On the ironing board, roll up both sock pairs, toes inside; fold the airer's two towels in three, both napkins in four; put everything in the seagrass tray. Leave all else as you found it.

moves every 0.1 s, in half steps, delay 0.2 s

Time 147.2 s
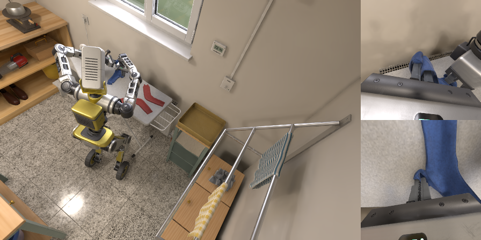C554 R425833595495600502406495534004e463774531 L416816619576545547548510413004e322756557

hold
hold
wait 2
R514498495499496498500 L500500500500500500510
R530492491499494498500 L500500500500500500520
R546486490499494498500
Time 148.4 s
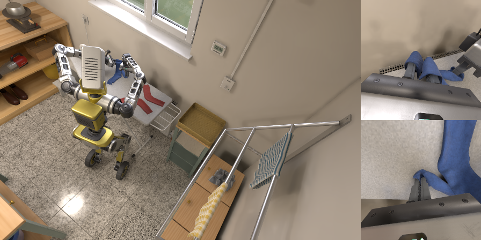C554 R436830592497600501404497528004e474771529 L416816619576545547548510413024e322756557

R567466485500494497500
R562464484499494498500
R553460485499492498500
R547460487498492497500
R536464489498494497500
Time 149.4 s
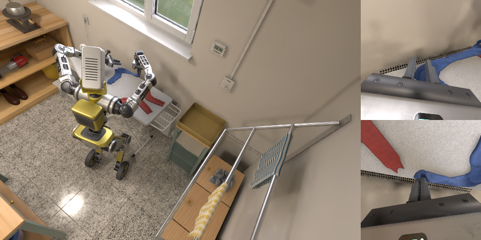C554 R463813585500600500401500516004e492762519 L416816619576545547548510413024e322756557

hold
hold
hold
R502498496503500500500
R507494493506500501500
R510490490507500500500
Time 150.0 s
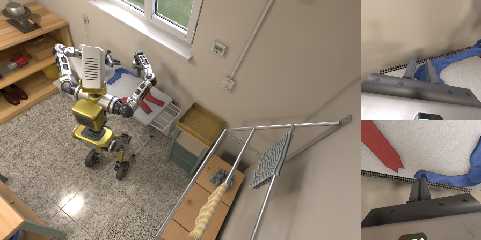C554 R463813585500600500401500516004e492762519 L416816619576545547548510413024e322756557

R511490488507500500500
R510488486506500501500
R511484488506506501500
R511480488507532503500
R510476486506562505500
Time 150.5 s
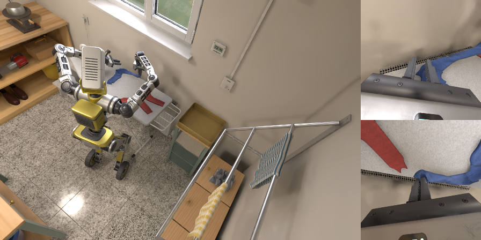C554 R466811583500600505401499516004e498760515 L416816619576545547548510413024e322756557

R508474487506576508500e514474475
R506472488505578511500
R505468489505580511500
R500466490505580511500
R497464492505578511500
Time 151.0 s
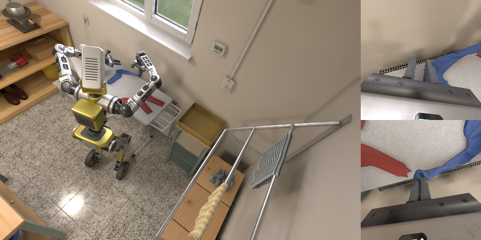C554 R468805579499599512422492562004e502755509 L416816619576545547548510413024e322756557

R498464494505578514500
R497462495506578515500e497472485
R493462497506578515500e491468484
R490460500504578517500
R490460502504578517500
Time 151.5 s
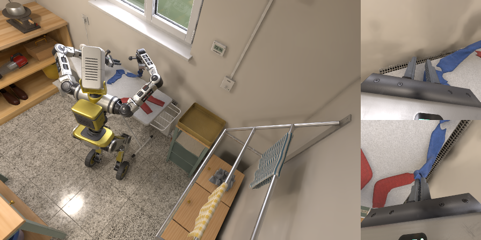C554 R468795577498598518484482597004e503748505 L416816619576545547548510413024e322756557

R488462504504578517500
R486462505505578518500
R485462506505578521500
R483462507505578521500
R481464508505576521500e477470494
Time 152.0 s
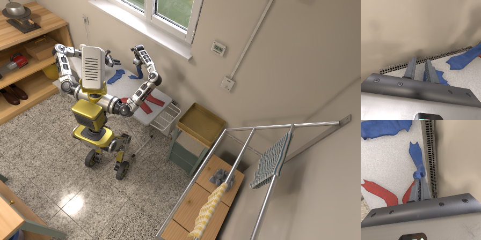C554 R465785578498597523554481582004e500742502 L416816619576545547548510413024e322756557

R481464511506576523500e474470494
R479466512504576524500
R479468512503576525500
R478470513504576527500
R479472515506576525500
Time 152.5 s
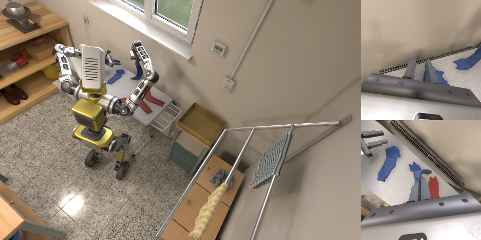C554 R460775580497596529597495526004e494735501 L416816619576545547548510413024e322756557

R477474516504576527500
R475476517505574528500
R477478516503574529500e468480500
R479480515503574529500
R478482518505574531500
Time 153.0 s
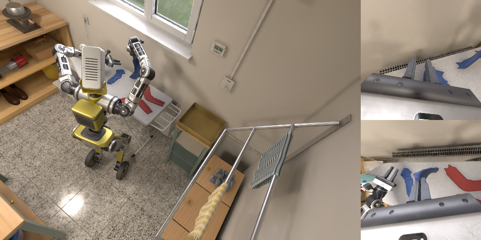C554 R454768584497593535589519459004e486730501 L416816619576545547548510413024e322756557

R480486517503574532500
R480486517504572534500
R481488515504572534500
R483490514504572534500 L500500500
R483492514502572535500
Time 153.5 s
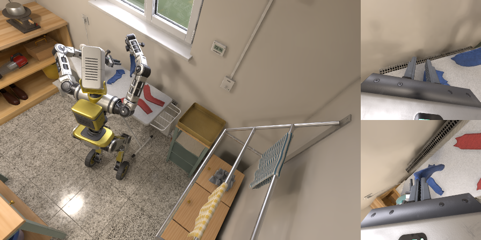C554 R448763589496591541536539415004e479727501 L416816619576545547548510413024e322756557

R485494513504572537500
R488496511502566535500
R493496505502542523500
hold
hold
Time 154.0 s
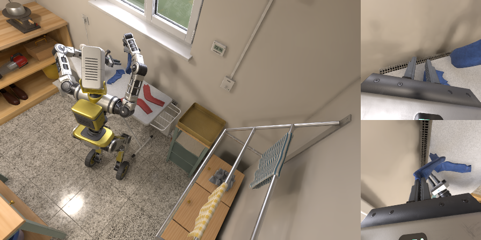C554 R444762592495589546465542416004e473725501 L416816619576545547548510413024e322756557

hold
hold
hold
hold
hold
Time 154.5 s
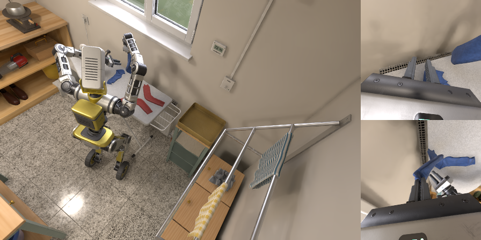C554 R444761592495588547458541419004e473724500 L416816619576545547548510413024e322756557

hold
hold
hold
hold
hold
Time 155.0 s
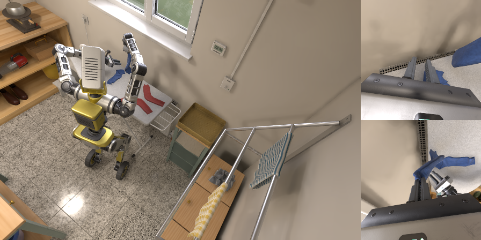C554 R444761592495588547458541419004e473724500 L416816619576545547548510413024e322756557

hold
hold
hold
hold
hold
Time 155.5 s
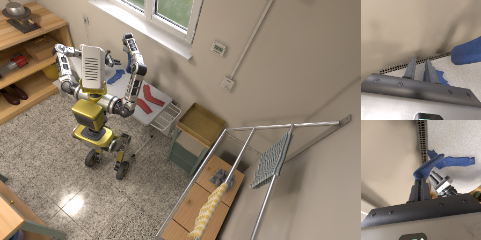C554 R444761592495588547458541419004e473724500 L416816619576545547548510413024e322756557

hold
hold
hold
hold
hold
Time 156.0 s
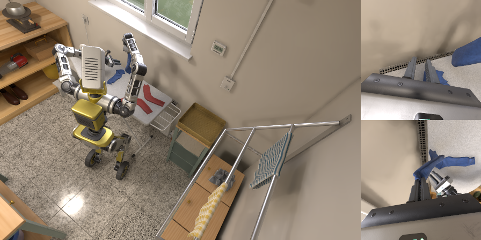C554 R444761592495588547458541419004e473724500 L416816619576545547548510413024e322756557

hold
hold
hold
hold
hold
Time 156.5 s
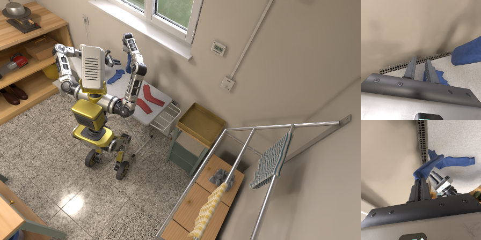C554 R444761592495588547458541419004e473724500 L416816619576545547548510413024e322756557

hold
hold
hold
hold
hold
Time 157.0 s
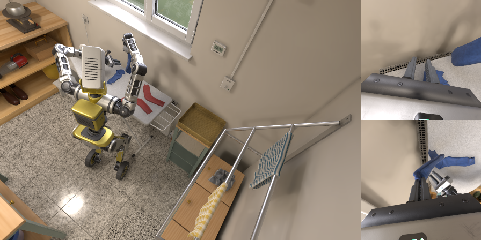C554 R444761592495588547458541419004e473724500 L416816619576545547548510413024e322756557

hold
hold
hold
hold
hold
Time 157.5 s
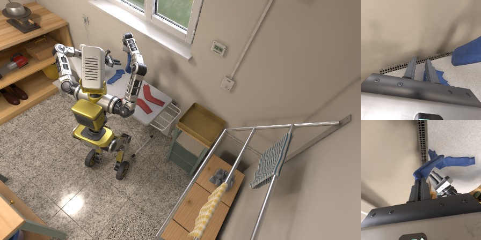C554 R444761592495588547458541419004e473724500 L416816619576545547548510413024e322756557

hold
hold
hold
hold
hold
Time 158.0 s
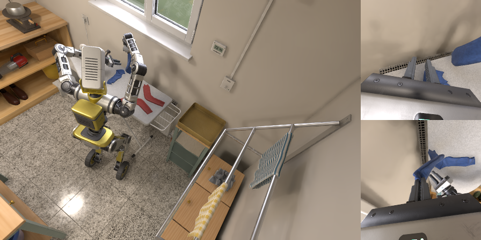C554 R444761592495588547458541419004e473724500 L416816619576545547548510413024e322756557

R503500500
R513500498499492496500
R524500496499482488500
R529500492498476487500
R529498492499476488500e514500492
R530498494499476488500e516500491
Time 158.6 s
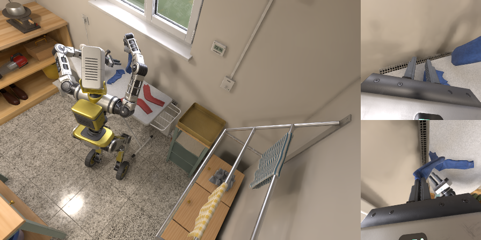C554 R446761592496589546465542416004e475725500 L416816619576545547548510413024e322756557

R530498494500476486500
R531500493500474486500
R531500493500472486500
R531500493500472486500
R531500493500470486500
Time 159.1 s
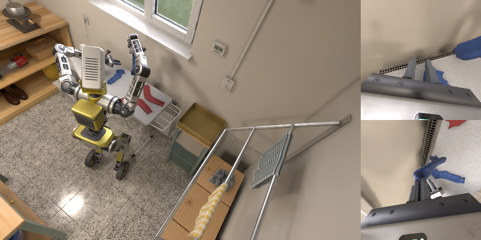C554 R454761590496589545490544411004e480725498 L416816619576545547548510413024e322756557

R533500492500468486500
R535502490500468483500
R532502490500466483500
R530502491500466483500
R529504492501468484500
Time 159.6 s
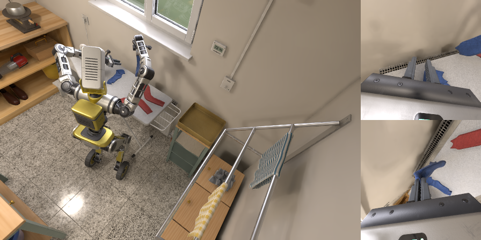C554 R463761588496590543521543412004e486727497 L416816619576545547548510413024e322756557

R523506491500470486500
R514508492499474488500
R508512494498478490500
R502514496497484492500
R494516499497490495500
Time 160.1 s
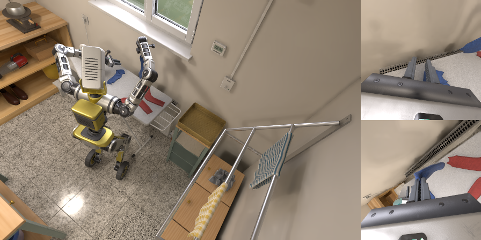C554 R469762586496590542551538423004e492729495 L416816619576545547548510413024e322756557

R486518500498494497500
R480520499496498498500
R476520500496502501500
R474520501494504502500
R473520499494506502500
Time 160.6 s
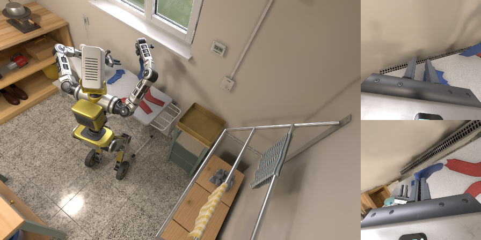C554 R467767585496592539560534427004e492730496 L416816619576545547548510413024e322756557

R473522499495508503500
R473520499495508503500
R473520499495510503500
R472520498495510503500
R472520498495510503500
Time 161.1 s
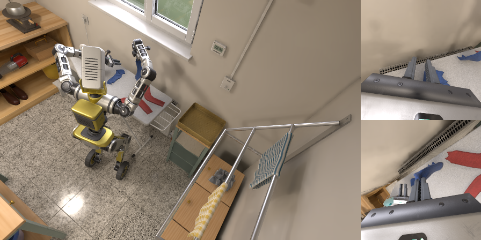C554 R460772585496594535555531422004e489730499 L416816619576545547548510413024e322756557

R473518499495512503500
R474518498495512503500
R473518497495512503500
R473518497495512503500
R473516497495514503500
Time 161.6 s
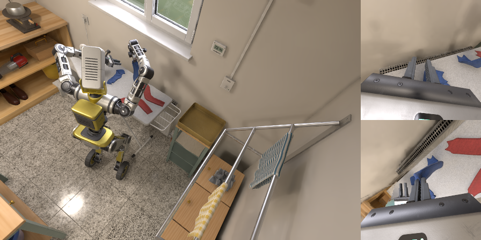C554 R453777585497595531545529416004e485730502 L416816619576545547548510413024e322756557

R475516496495514503500
R483510497497508502500
hold
hold
hold
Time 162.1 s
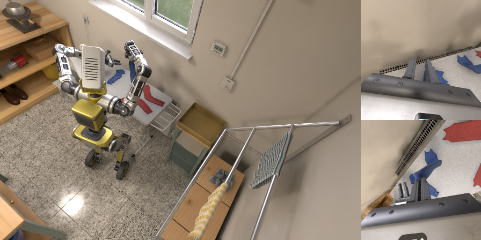C554 R447781584498596527535527410004e481730504 L416816619576545547548510413024e322756557

hold
hold
hold
hold
R484516499497508502500e483498504
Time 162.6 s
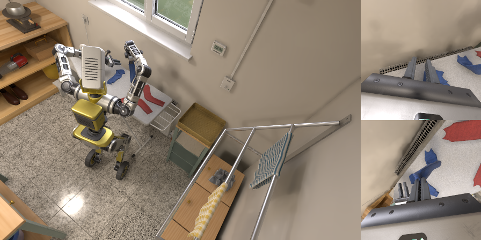C554 R446781584497596527535527410004e481730504 L416816619576545547548510413024e322756557

R469532497493518505500
R459540497491522504500
R459540497491522504500
R461540496492522506500
R461540496493522505500
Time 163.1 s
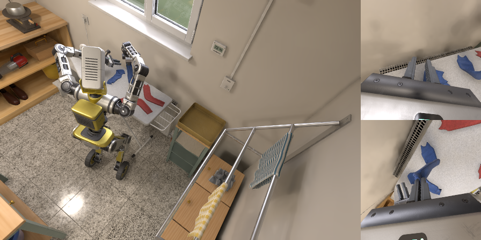C554 R440788583498597523523523405004e476730506 L416816619576545547548510413024e322756557

R461540496492520503500
R459540497492520503500
R459540497492522503500
R461540496492522503500
R461540496492520503500
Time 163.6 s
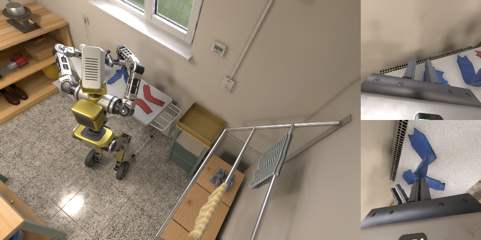C554 R429799582499599516503516401004e468733512 L416816619576545547548510413024e322756557

R461542496492520503500e480526524
R461540496494522502500e481530525
R463540496494522502500e482530523
R464540494494520502500e480530521
R465540492494520502500e479528519
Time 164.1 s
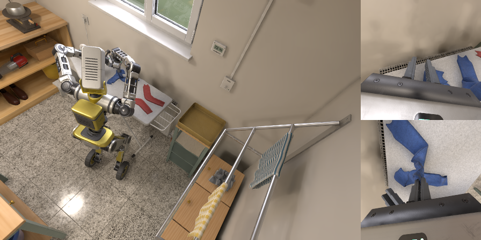C554 R419809581499600510483510402004e461739517 L416816619576545547548510413024e322756557

R467538491493520500500
R469538490493518500500e477526516
R470538489493518500500e487530516
R474536487494518502500
R476532483496516501500
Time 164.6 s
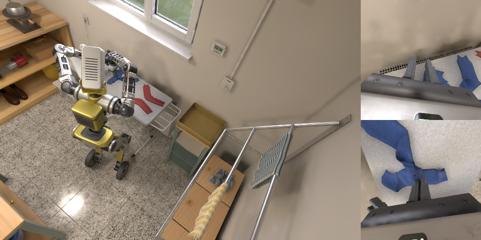C554 R410820579500600503466503406004e455746522 L416816619576545547548510413024e322756557

R475530478497514500500
R477524474497510500500
R479520473497508500500
R479518470500508500500
R482516471
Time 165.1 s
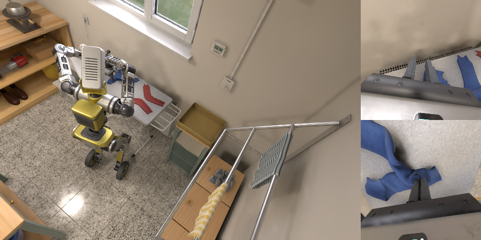C554 R404828573500600500454500411004e451750524 L416816619576545547548510413024e322756557

R489508481500502500500
hold
R499500498
hold
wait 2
R497494495501496502500
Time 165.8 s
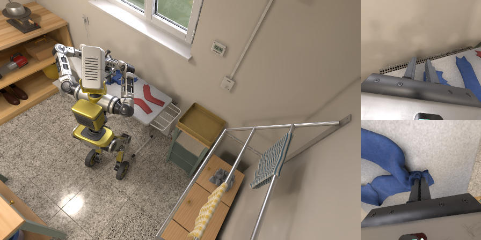C554 R401830568500600500451500413004e450749523 L416816619576545547548510413024e322756557

R493492490501490502500
R492494486500486500500
R493500483499486498500
R494504485500490500500
R495506489500494500510
R498506494500496500500
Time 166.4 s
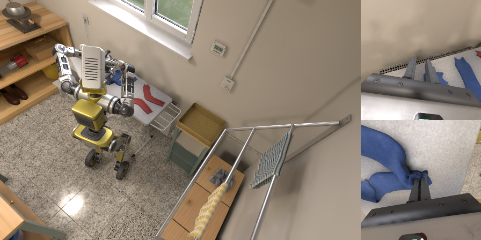C554 R399829566500600500459500409004e450747522 L416816619576545547548510413024e322756557

hold
hold
R500498500500500500512
hold
R500494500500500500514
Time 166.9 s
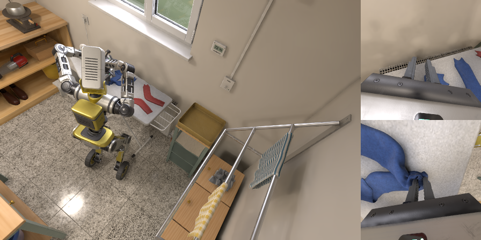C554 R399830564500600500462500407014e450747522 L416816619576545547548510413024e322756557

R502488503
R502482506500500500515
R504474509
R505470511500500500510
R505474511
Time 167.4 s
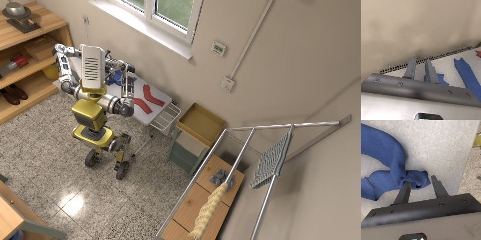C554 R399828565500600500462500407054e451746522 L416816619576545547548510413024e322756557

R504482509
R502492506
hold
R500500500
hold
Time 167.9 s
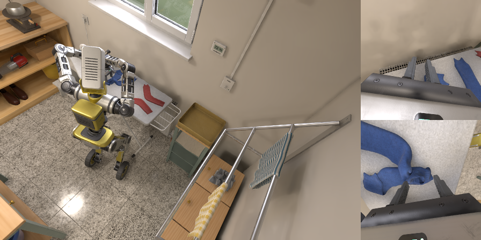C554 R400822567500600500462500407064e451745521 L416816619576545547548510413024e322756557

R499500498
R498508497502502499500
R495516493
R494524492504500499500
R494528492506500498503
R495532493505502497500
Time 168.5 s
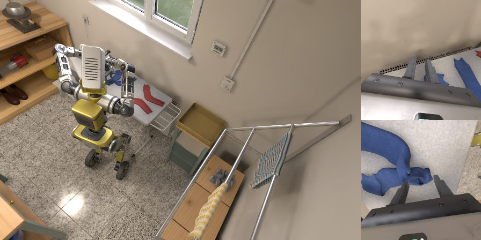C554 R399824566501600501462501408064e451745521 L416816619576545547548510413024e322756557

R498532497505502497500
R499528498
R502522499504500499494
R502512503
R502504506502500499490
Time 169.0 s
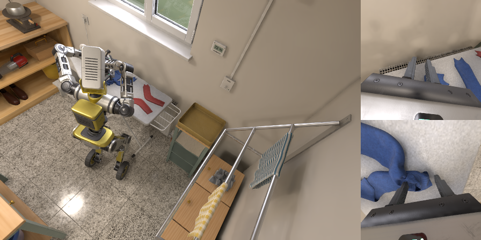C554 R399832565503600506461506408067e448746521 L416816619576545547548510413024e322756557

R503502508
R503500508500500500494
R503500508
R505500507498500501493
R506500508
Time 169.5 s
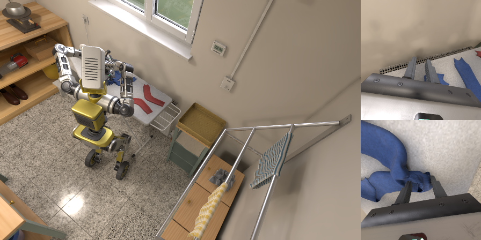C554 R399833566503600507461508408048e448746522 L416816619576545547548510413024e322756557

R503502508500502500493
R503500508
R503500508500500500493
R504500509
R503502508500500500493
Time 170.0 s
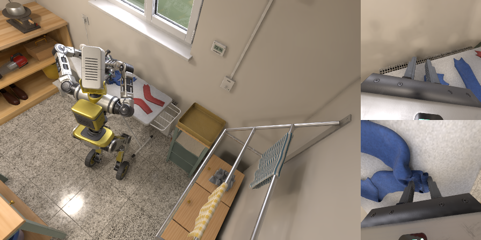C554 R400833568503600507460508409027e448747522 L416816619576545547548510413024e322756557

R505500507
R505500507500500500493
R504500509
R503502508500500500487
R502502506
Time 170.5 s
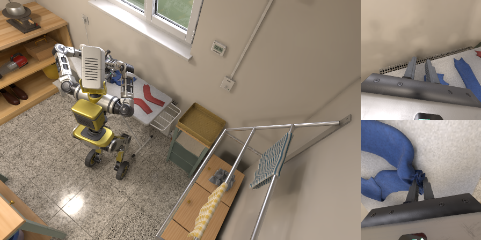C554 R401832570503600507460507408013e449748523 L416816619576545547548510413024e322756557

R502500506
hold
hold
hold
hold
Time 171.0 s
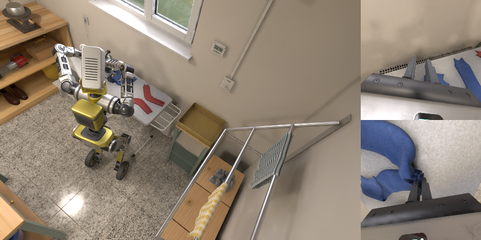C554 R402832572503600507460508408007e449749523 L416816619576545547548510413024e322756557

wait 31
R508482501501496502500
R517462503503492500500
R521450502504490502500
R520450501504490502500
R521450502504490502500
R522450504504490502500
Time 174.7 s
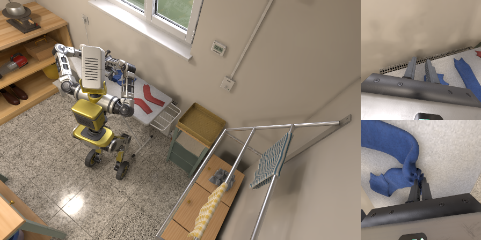C554 R404826572502600509465509407006e453745521 L416816619576545547548510413024e322756557

R524450503504490502500
R525448504506490501500
R526446506508488501500
R527444508508486501500
R529446509508486501500
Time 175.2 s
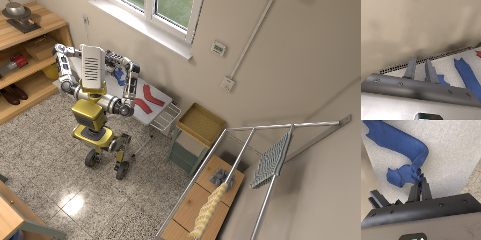C554 R410812573499599513473512404006e460738517 L416816619576545547548510413024e322756557

R529444509511486502500
R529442509513486501500
R530440511513486501500
R528442512513486501500
R529442514514486500500
